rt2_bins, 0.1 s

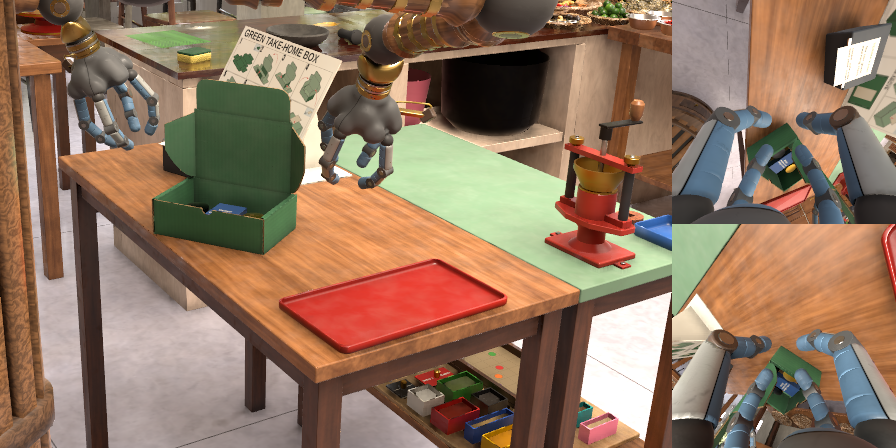R 715 -275 151, 30 30 -91, -91 36 -18, 56, tips 0 -38 179, 38 0 179, 0 37 179, -38 0 179. L 719 184 150, 29 -30 -91, 92 35 18, 55, tips 0 37 179, 38 0 179, 0 -38 179, -38 0 179. Base. Camera -909 -846 724, 87 32 -37, 36 -93 4

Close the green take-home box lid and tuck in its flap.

0 140 138 132 134 137 130 183 128 128 128 128 128 128 128 128 128 128 128 128 141 117 133 121 136 125 183 128 128 128 128 128 128 128 128 128 128 128 128 128 128 128
